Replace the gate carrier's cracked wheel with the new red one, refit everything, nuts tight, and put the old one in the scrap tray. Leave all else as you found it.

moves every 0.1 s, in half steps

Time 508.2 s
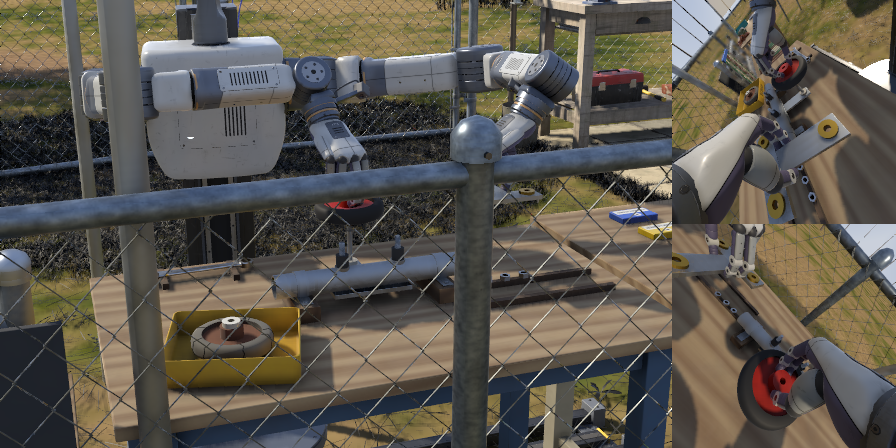C518 R506622661500600500552500415026t515525624i524566625m506567625r490543556l478542551e411574661 L569620659501600497596500529034t515478625i524429625m506429625r489457556l478458551e575579742

R498516502
R498538502
R498556502
R498558502
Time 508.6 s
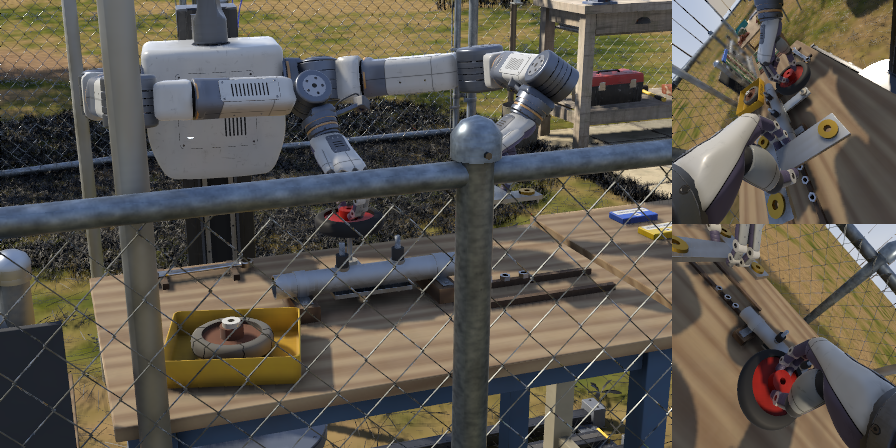C518 R506630660500600500552500415026t515525624i524566625m506567625r490543556l478542551e411577660 L569620659501600497596500529034t515478625i524429625m506429625r489457556l478458551e575579742

R498558502
R498552502e500548496
R498538504e498550496
R498526502502500500500e500544498
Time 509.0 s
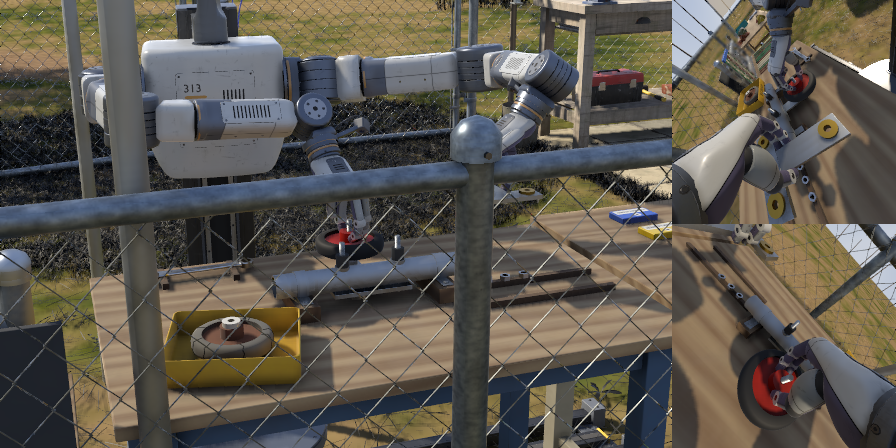C518 R506639661500600500552500415026t515526624i524566625m506567625r490543556l478542551e411585660 L569619659501600497596500529034t515478625i524429625m506429625r489457556l478458551e575579742

hold
R498504502
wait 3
R498498504t501514496i499493498m500493498
Rt500501500i500499500m500499500
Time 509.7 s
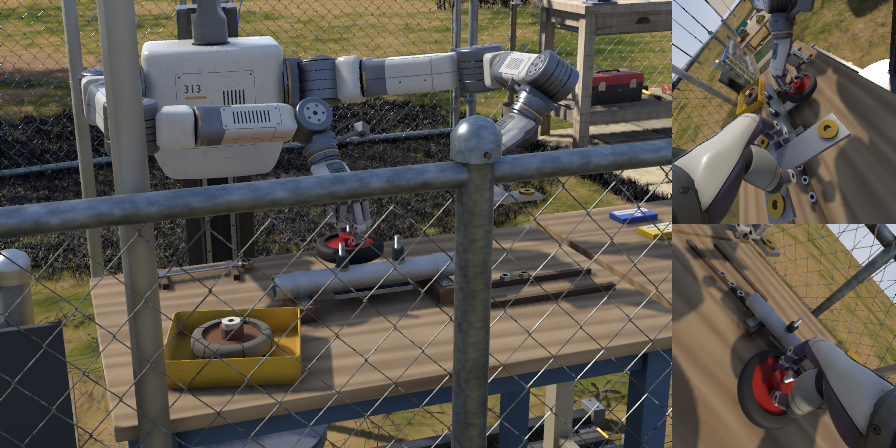C518 R506640661500600501552500415027t515525624i524567625m506568625r490543556l478542551e411588660 L569620659501600497596500530034t515478625i524429625m506429625r489457556l478458551e575579742

Rt500498500i500502500m500502500
Rt500496500i500504500m500504500
Rt500493500i500508500m500507500r500499502l500499501
Ri499508499m500507499r500497503l501497503
